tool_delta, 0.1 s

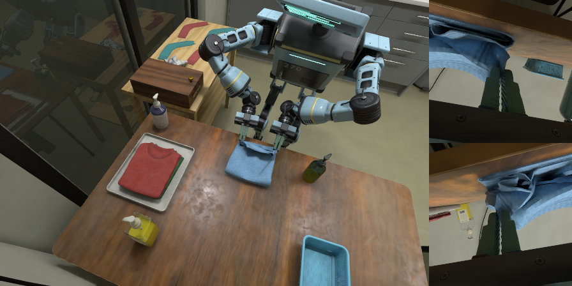R 162 817 594, -24 33 -91, 96 -2 -27, 5. L 320 819 545, -36 32 -88, 93 2 -37, 5. Base. Camera 871, 3 82 57, 100 -4 0

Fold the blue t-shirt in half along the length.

R502500501500488499502 L502499500500489501502 B500500500
